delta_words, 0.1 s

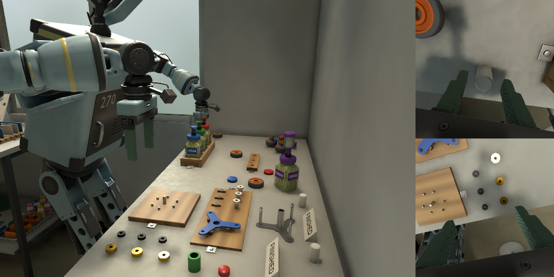R -159 230 692, 0 100 1, -24 1 -97, 80. L -31 447 1621, 1 100 0, -29 0 -96, 46. Base. Camera 494, 0 28 96, 100 0 0

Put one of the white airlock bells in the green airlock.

R right 0 L right 0 close 29 B500500500
